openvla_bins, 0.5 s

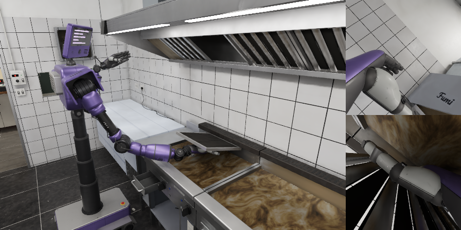R 329 177 1887, 58 -80 16, 60 55 58, 99, tips 201 87 96, 36 212 198, 7 212 198, -22 208 196, -55 204 162. L -544 -656 2418, 93 -8 -35, -23 62 -75, 168, tips 26 18 216, 37 -182 218, 7 -183 219, -22 -184 213, -49 -181 180. Camera 1845, -3 -95 -32

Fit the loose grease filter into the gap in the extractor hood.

122 144 130 133 129 127 113 128 131 123 128 128 128 128 128 128 128 128 128 129 128 128 129 129 128 128 128 129 255 128 128 128 128 128 128 128 128 128 128 128 128 128 128 128
